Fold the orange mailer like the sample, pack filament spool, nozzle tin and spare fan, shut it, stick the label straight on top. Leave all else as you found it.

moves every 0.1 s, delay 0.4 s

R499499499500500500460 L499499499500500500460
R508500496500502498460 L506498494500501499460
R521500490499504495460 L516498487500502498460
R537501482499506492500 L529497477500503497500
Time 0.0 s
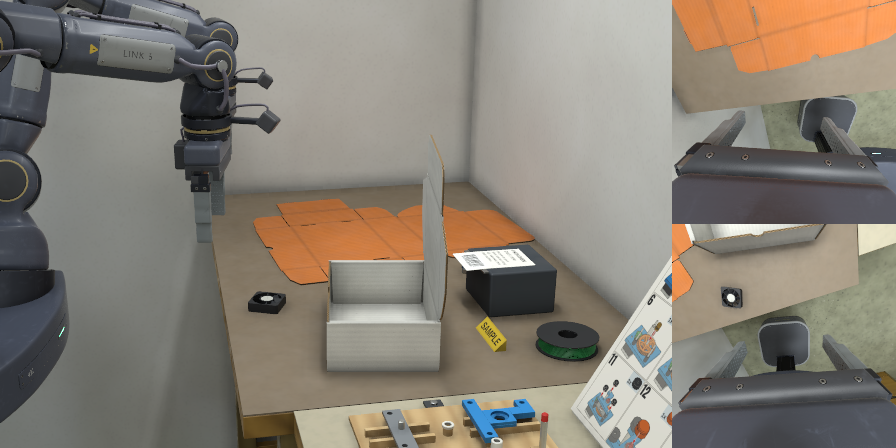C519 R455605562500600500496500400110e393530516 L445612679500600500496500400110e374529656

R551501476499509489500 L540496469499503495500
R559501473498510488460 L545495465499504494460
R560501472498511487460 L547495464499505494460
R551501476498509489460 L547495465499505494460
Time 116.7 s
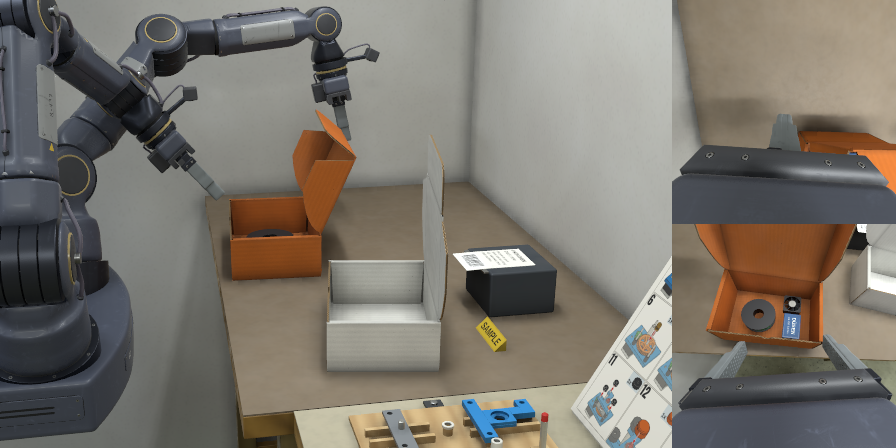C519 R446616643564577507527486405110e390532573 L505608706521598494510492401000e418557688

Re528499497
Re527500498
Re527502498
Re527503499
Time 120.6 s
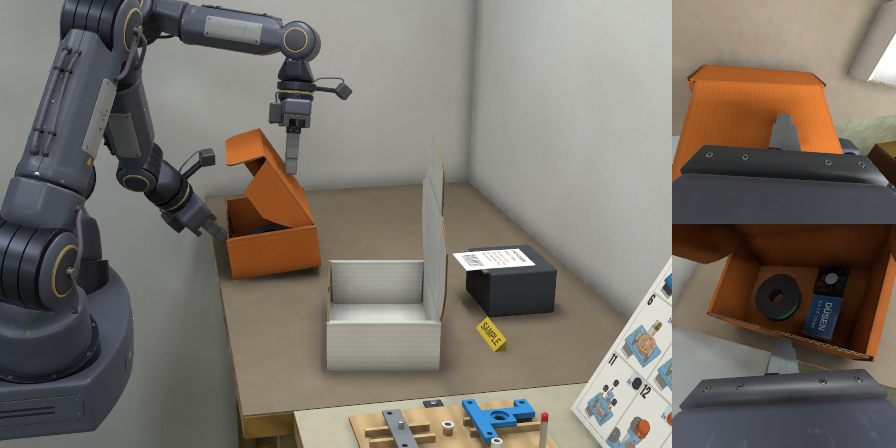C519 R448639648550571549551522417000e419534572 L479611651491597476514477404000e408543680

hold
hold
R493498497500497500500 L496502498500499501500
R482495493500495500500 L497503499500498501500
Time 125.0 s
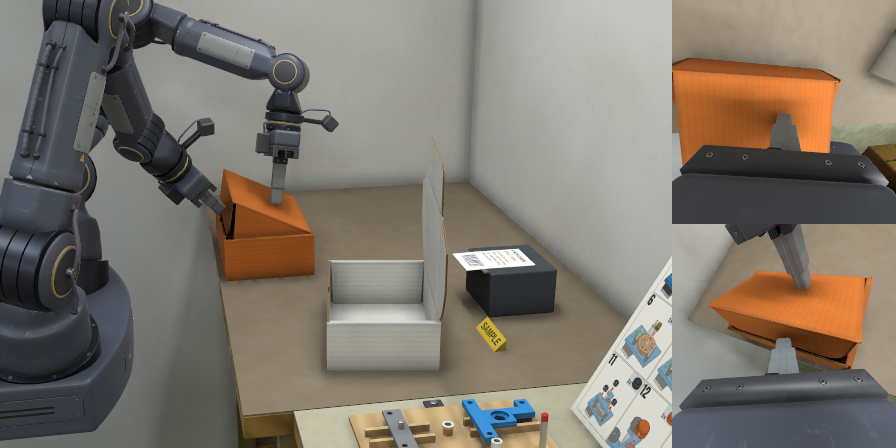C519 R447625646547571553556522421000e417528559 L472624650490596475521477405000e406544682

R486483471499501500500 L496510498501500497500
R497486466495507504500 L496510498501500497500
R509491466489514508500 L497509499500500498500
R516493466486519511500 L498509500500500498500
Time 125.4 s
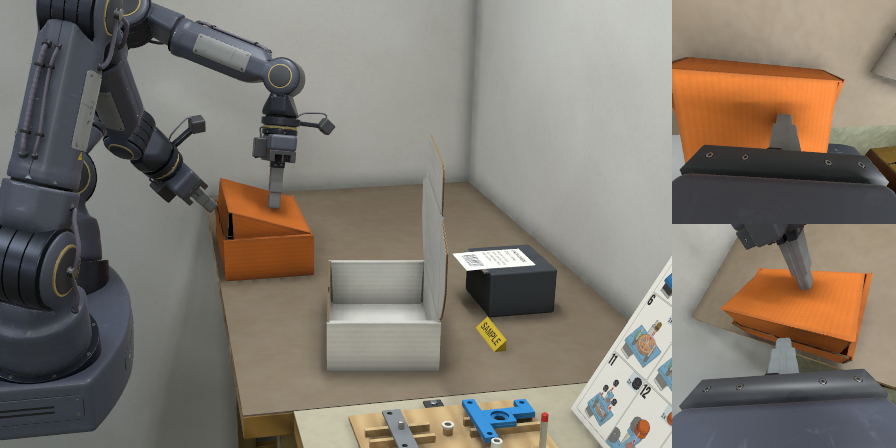C519 R443623644547571553556522421000e415527558 L471626650491596475521478405000e405543682

R515494466485519511500 L499509500
R512494470487516510500
R509495476489513508500 L499501500
R505497487494508505500 L499493500
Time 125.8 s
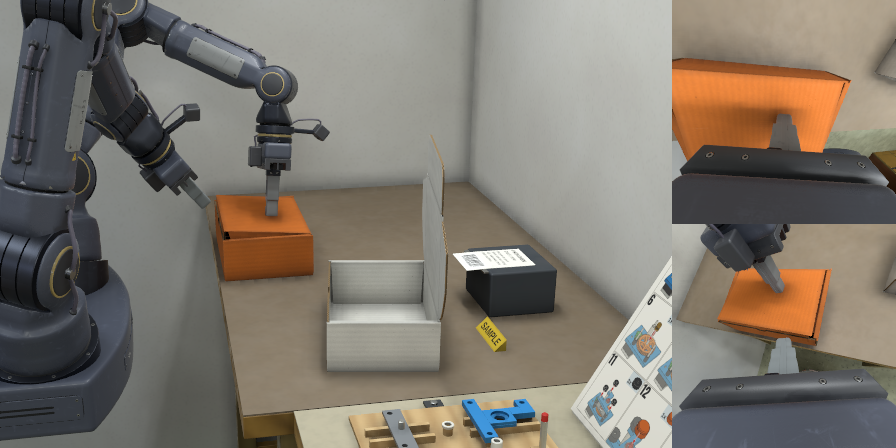C519 R444617630548579539543517412000e415524546 L470630650495597476520477405000e403543682

L499483500500500499500
L501476501498500496500
R499499499 L503476504496500494500
L503485503497500496500
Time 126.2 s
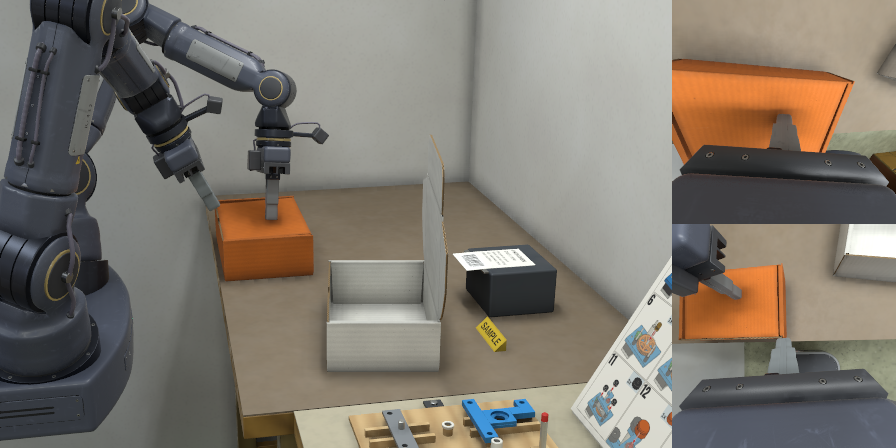C519 R449615619542590514522506403000e419524542 L470631650496597476520477405000e403543683

L501494500
hold
hold
L505499495494495500536
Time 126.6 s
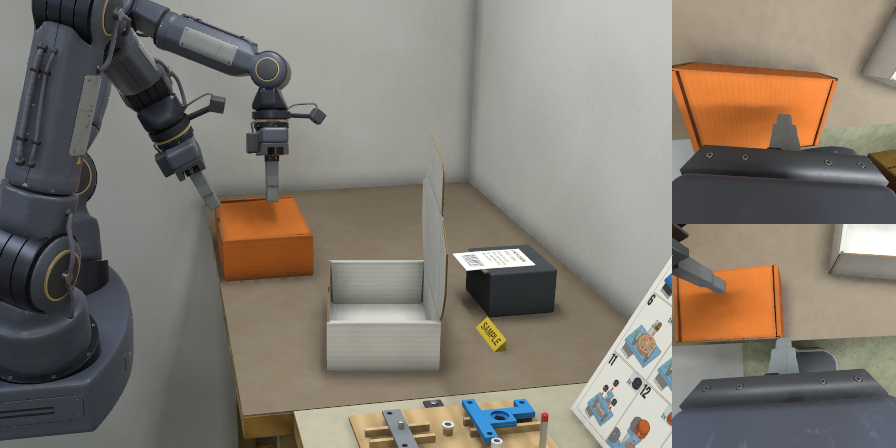C519 R449615619542590513520505402000e419525543 L471622651501596472518473406000e398540681

L512499489487490500500
L523499482480485500500
L532499477476482500500
L544498474474480500500e523531523
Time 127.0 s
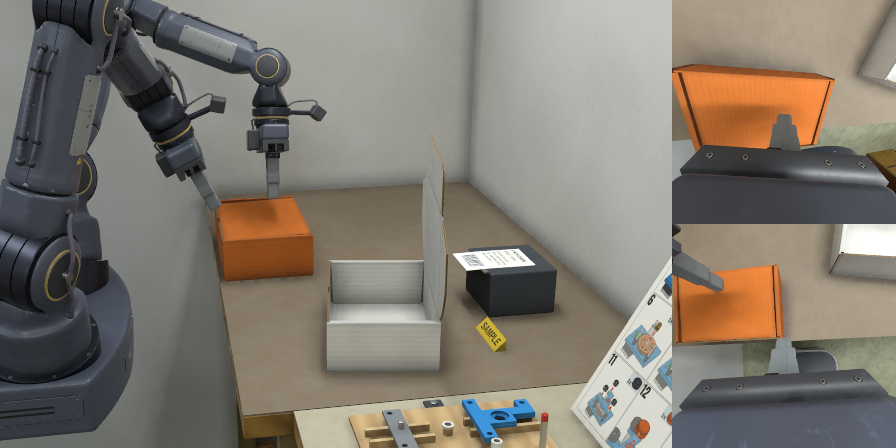C519 R449615619542590513520505402000e419525543 L471622651502596472519472406000e397540681

L552498472474481499500
L557499470475482499500
L556501470479484499500
L555502470481485500500
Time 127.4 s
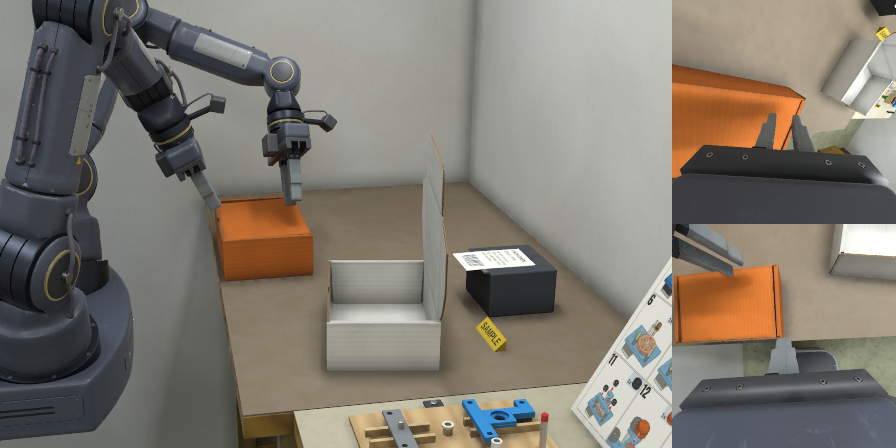C519 R449615619542590513520505402000e419525543 L483622644511583446539446425029e402546686

L556504469481486500500
L554506469483487499500
L553507468484487499500
L551509466484487499500
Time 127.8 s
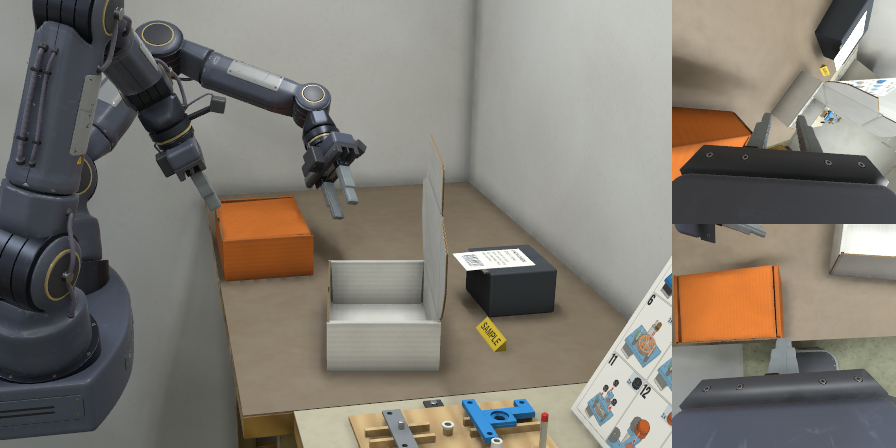C519 R449615619542590513520505402000e419525543 L507622632528561425553426459036e416561693

L549510466485488499500
L539509473489491499500
L527506481492494500500
L513502490496496499500
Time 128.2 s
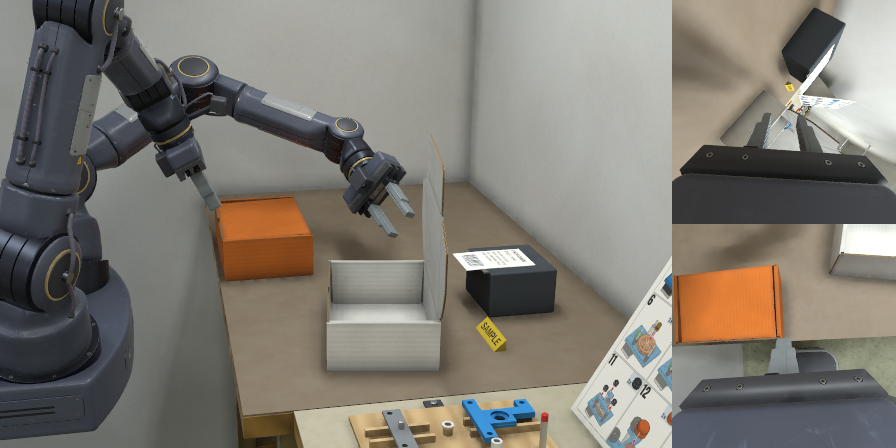C519 R449615619542590513520505402000e419525543 L530625619543541419558419490036e431577691

hold
hold
hold
L502501495
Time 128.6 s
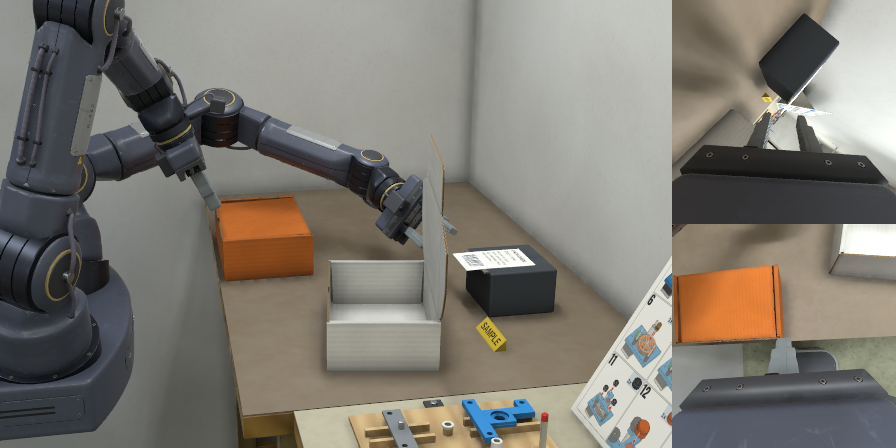C519 R449615619542590513520505402000e419525543 L545629610552528419558419510036e443591684

L506502489
L510504484
L512504482
L510504484
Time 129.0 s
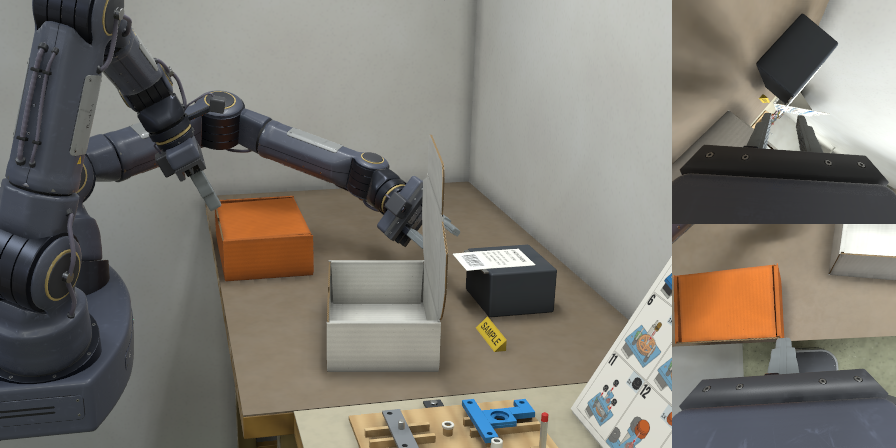C519 R449615619542590513520505402000e419525543 L545629609553527420558419511036e444592684

L507500488500500500476
L505492494
L505485499500500500464
L503488500
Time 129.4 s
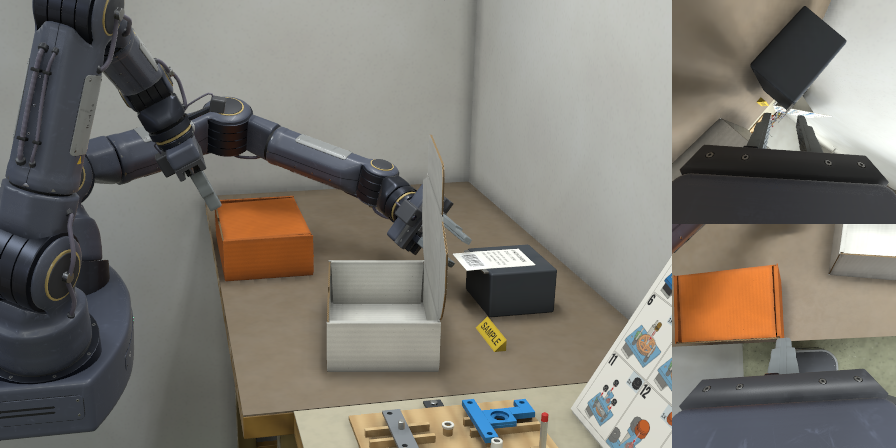C519 R449615619542590513520505402000e419525543 L550631603553527420558419510036e448594679

L501495500
L500498500
L500497500
L502494500
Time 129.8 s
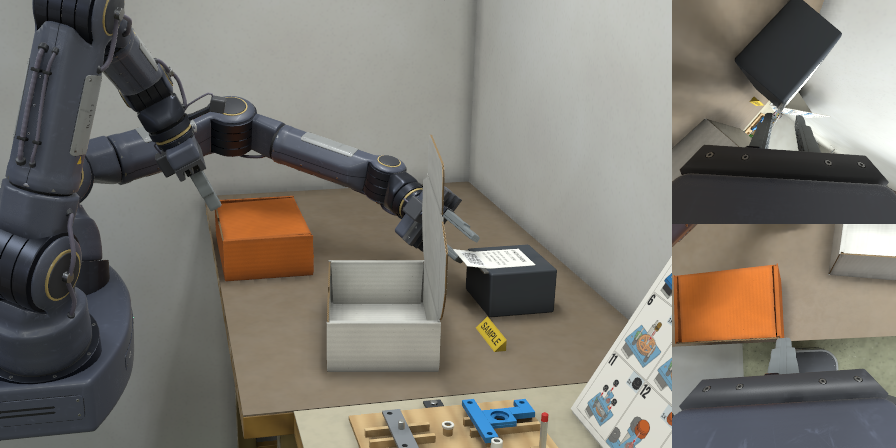C519 R449615619542590513520505402000e419525543 L553627601553527420558419510025e450593675

L504492500
L506486500
L505481499e502495495
L505475501
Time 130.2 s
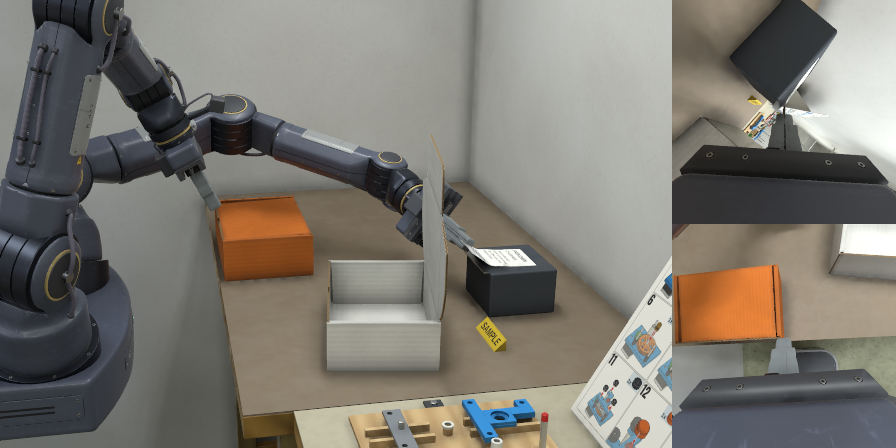C519 R449615619542590513520505402000e419525543 L553626601552527419558419510000e450592675

L505473501
L503471502
L500473503
L499482502
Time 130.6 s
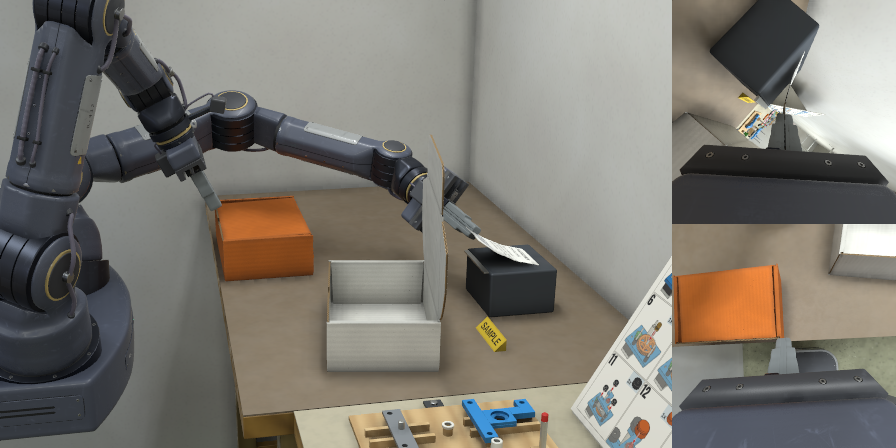C519 R449615619542590513520505402000e419524543 L555620602553527420558419510000e451590673

hold
L499499499
hold
hold
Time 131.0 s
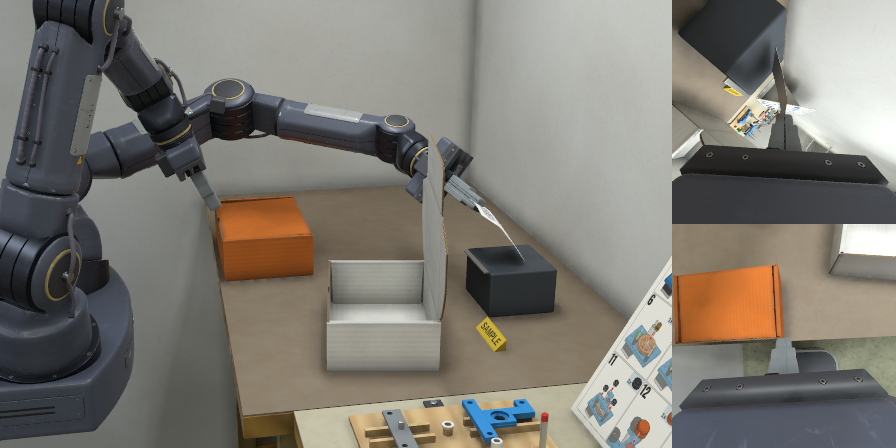C519 R449615619542590513520505402000e419524543 L557609603553527420558419510000e451584671

hold
L494497513
L489495529
L485492546
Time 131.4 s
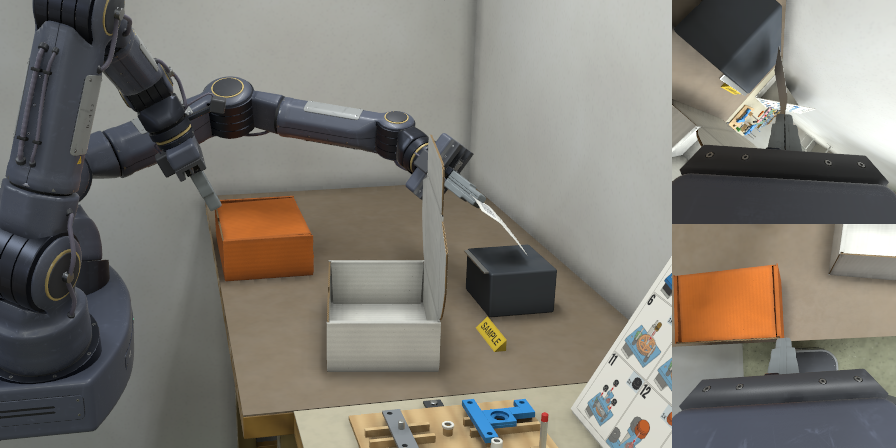C519 R449615619542590513520505402000e419524543 L557608603553527420558419510000e450583671

L480492555
L475491559
L469493555
L458495547
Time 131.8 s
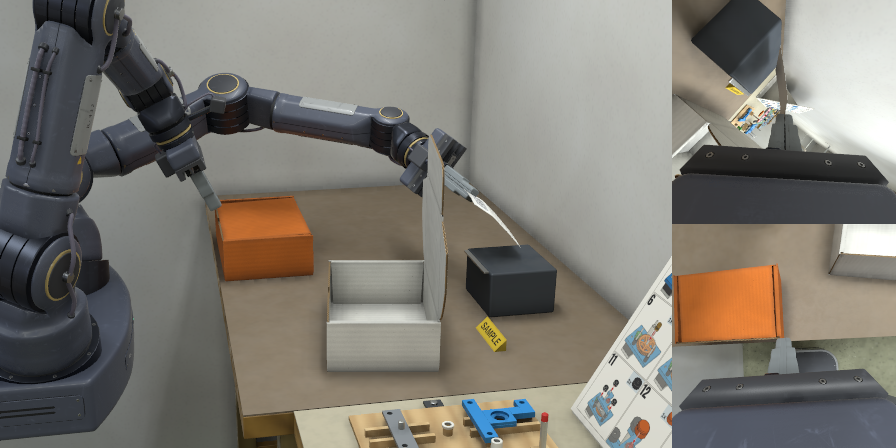C519 R449615619542590513520505402000e419524543 L554607611553527420558419510000e448582675

L448497535500500501500e451487534
L440499525500499501500
L437502517
L435503515500500501500
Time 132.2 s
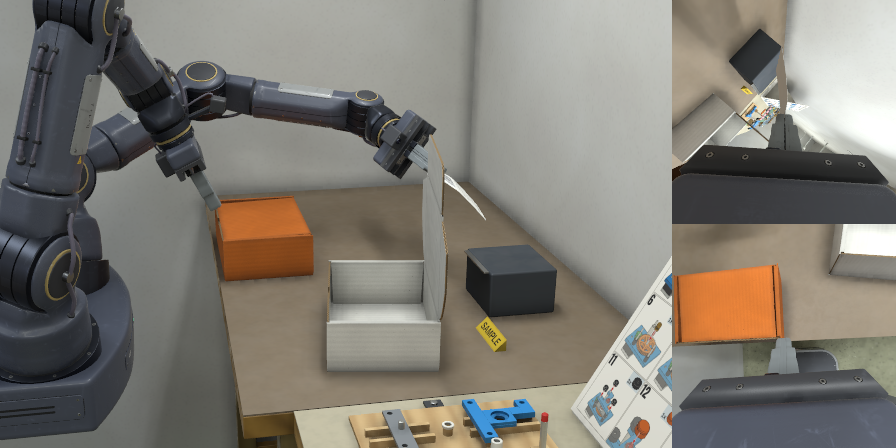C519 R449615619542590513520505402000e419524543 L542604636553527420558419511000e436579688

R501500499 L436502514500500501500
R510501502500499504500 L437502514500500501500
R522503507501499510500 L436502514500500501500e441487504
R536505511503499516500 L436503515499499501500
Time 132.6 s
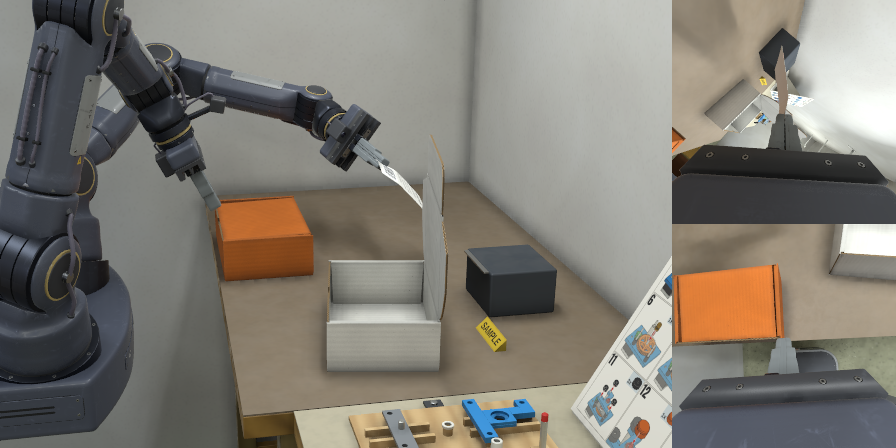C519 R449615619542590513520505402000e419525542 L517605646554528421558419511000e413572701

R544505514503499519500 L438502514
R549506515503499521500 L443502512500500501500
R546505515504498520500 L452501510
R537504511504498516500 L464501508
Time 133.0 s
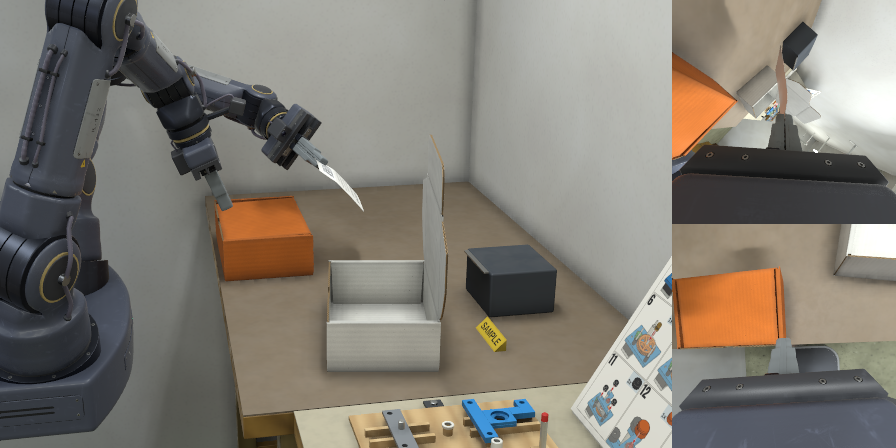C519 R455616621533593514521508402000e423526543 L490606653555529421559420512000e387565704

R526502507503499511500 L473500506
R512501504501499505500 L486499502
L495499500500500500500
R499499499500500500500
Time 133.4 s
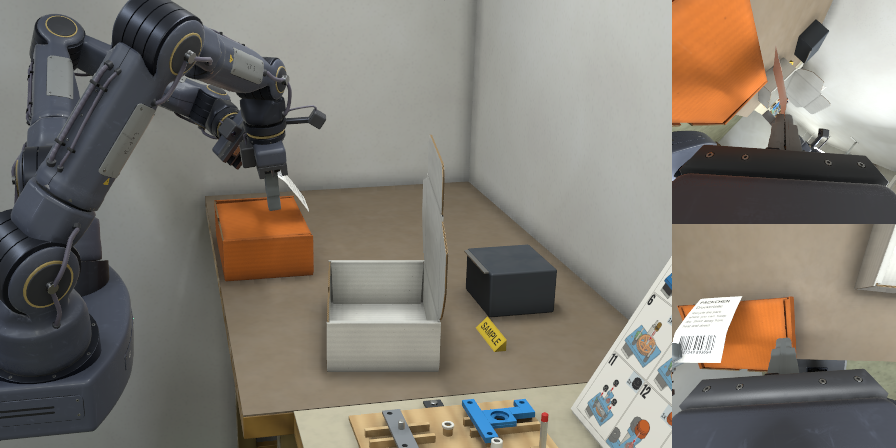C519 R475619628504598519518518403000e442536547 L468607658555529422560421513000e366558700

hold
R499499500
R498500509 L499506498500500501500
R496501519 L498512498499499502500
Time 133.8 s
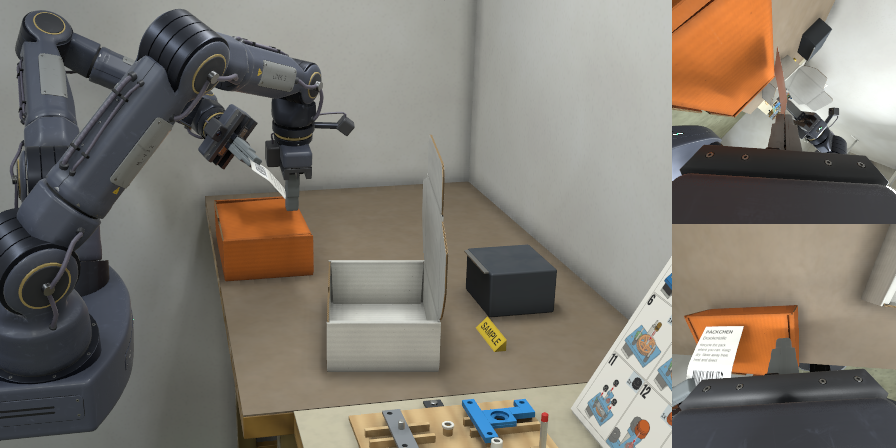C519 R480619630496598520518521404000e450542549 L463607660555529422560421513000e360556697

R494502530 L497515498498499505500e502507506
R493502537 L495516498498500508500
R493502539 L494515498499500510500
R493502539 L493513498498500511500
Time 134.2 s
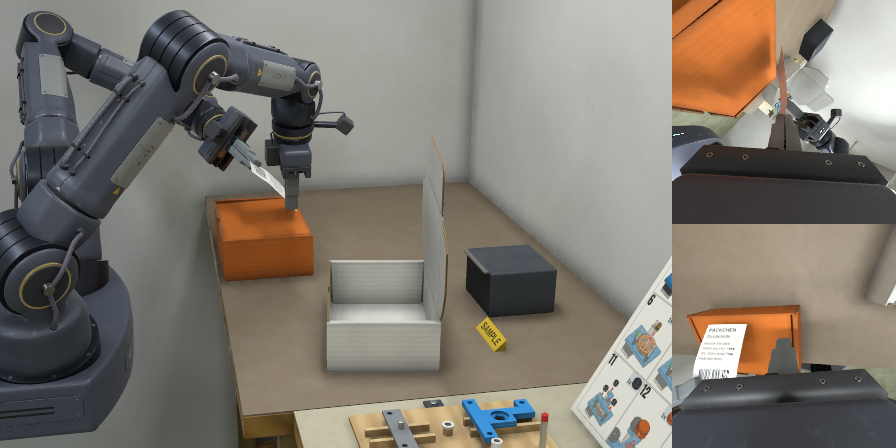C519 R480619632496598520518521404000e450542551 L463609659555529422561422513000e361557697

R493501532 L492511497498500510500
R494501523 L493509498499500507500
R497500512 L496504498500500504500
L498501499
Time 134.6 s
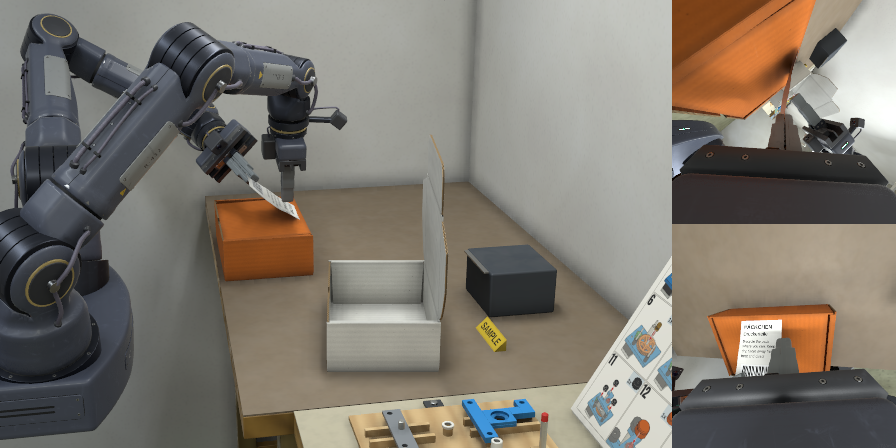C519 R477621648496598520518520404000e450547563 L461616659552533421570430516000e362558699

hold
hold
R498509499
R497518498e506506500
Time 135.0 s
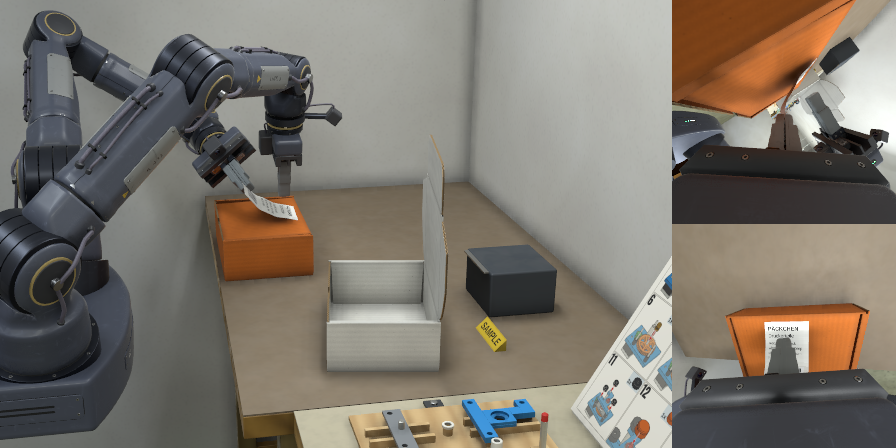C519 R476621657496598520518520404000e449552573 L459619659549537421576437517000e364556698

R498521498
R499518499
R500513499
R499509499 L499499499500500500512
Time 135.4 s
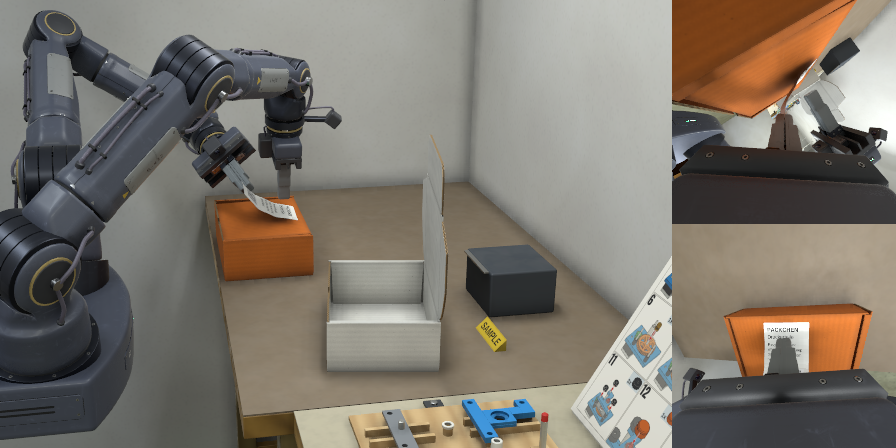C519 R475624657496598520518520404000e449553573 L459619659549537421576437517000e364556698

R500505498
L498498498
hold
hold
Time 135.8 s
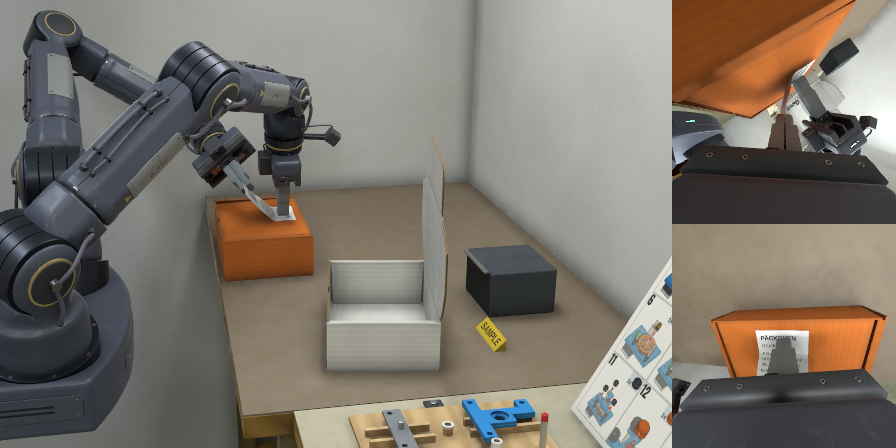C519 R475631657496598520518521404000e451555573 L459619659549537421576437517000e364556698

hold
hold
hold
L496499504
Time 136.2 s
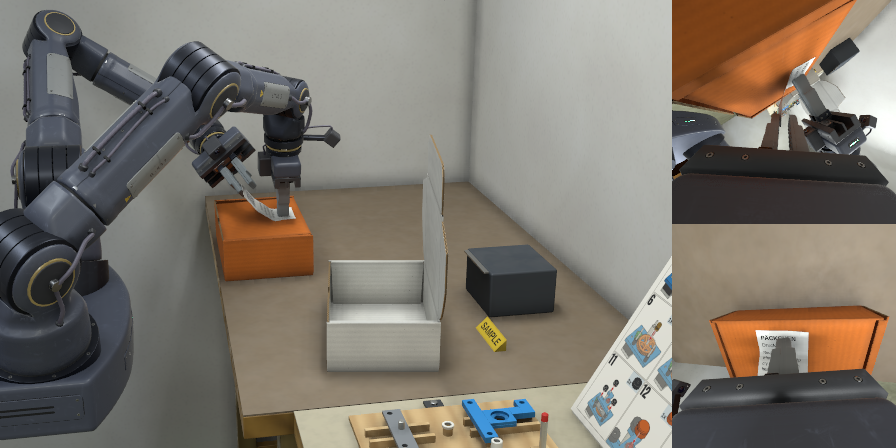C519 R475631657496598521518521404000e451555573 L459619659549537421576437517012e364556698

L492498510
L485498515
L477498515
L466504506504499504500
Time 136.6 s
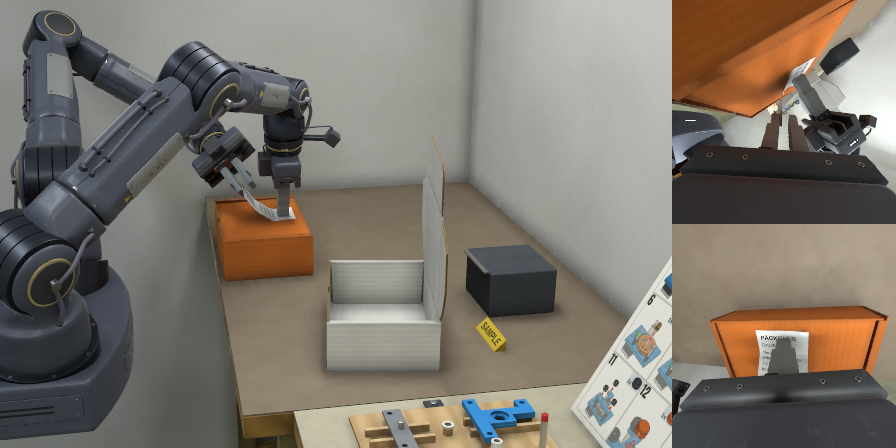C519 R475631657496598521518521404000e451555573 L459619659549537421576437517012e364556698

L459512494508498507500e484472470
L463523484510495508500
L474532480509494507500
L489533479506496504500
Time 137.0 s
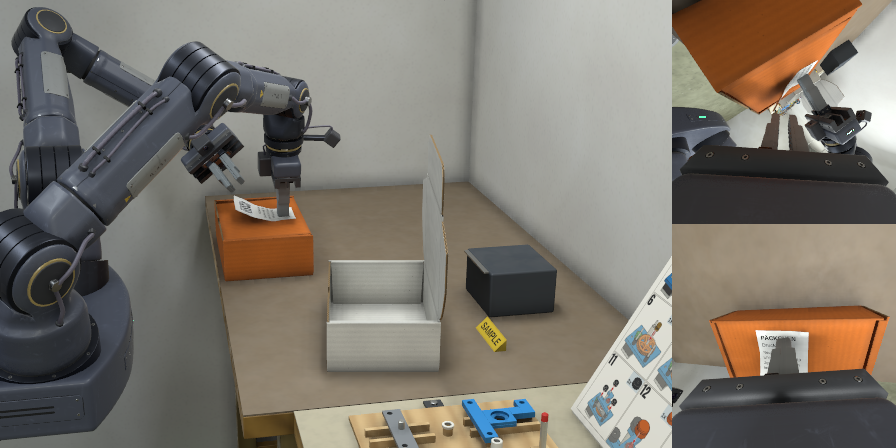C519 R475631657496598521518521404000e451555573 L451619665549537421576437517012e360555696

L500529482
L506518490
L508508497
L506502500
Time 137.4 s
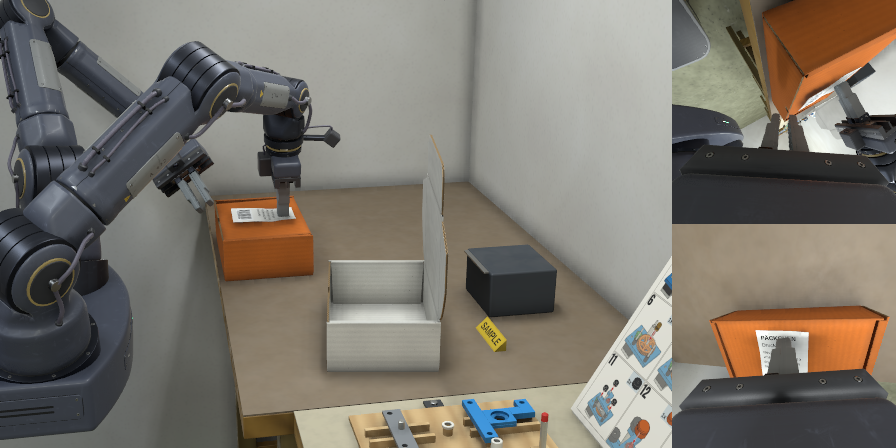C519 R475631657496598521518521404000e451555573 L438630659549552430581444515012e356544684

hold
hold
hold
R494503498
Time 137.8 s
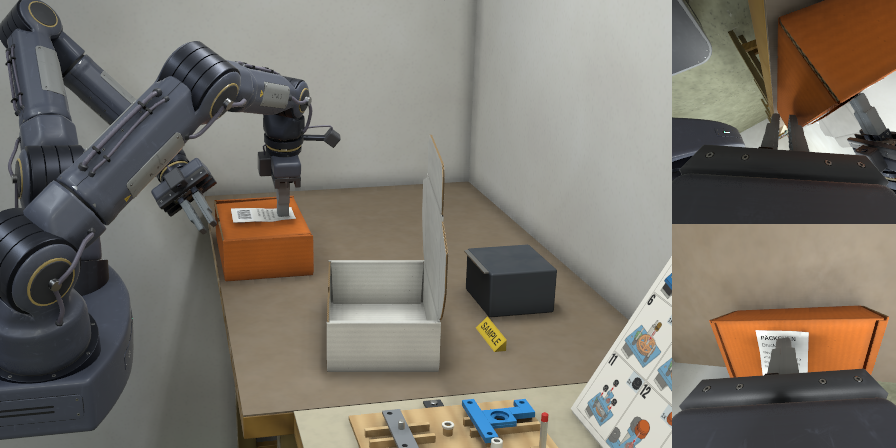C519 R475631657496598521518521404000e451555573 L441637655549553431581444515012e357550691

R487503498
R478503497
R471504497
R468504496
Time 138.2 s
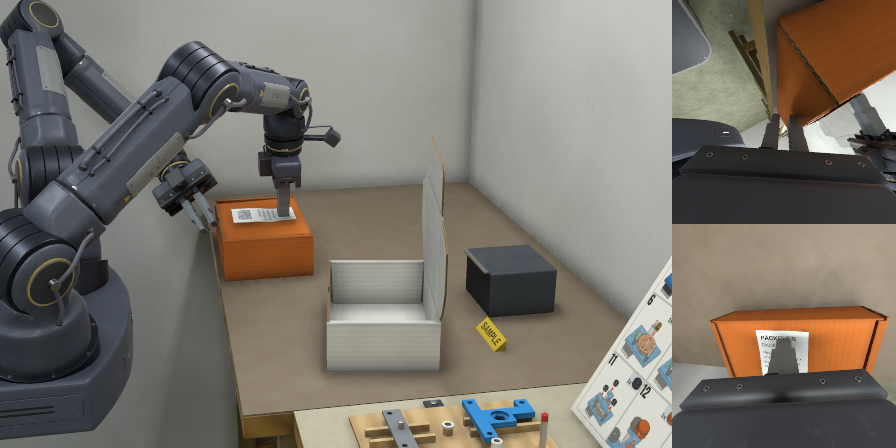C519 R475631657496598521518521404000e451555573 L441637655549553431581444515012e357550691

R468504496
R468504496
R469504497
R473504497
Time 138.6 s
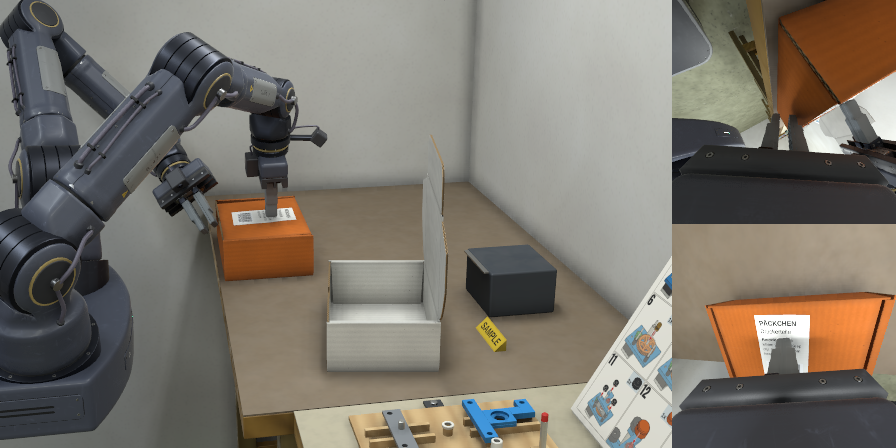C519 R468631656497598521518521404000e449552572 L441637655549553431581444515012e357550691

R480504498
R487504498
hold
hold
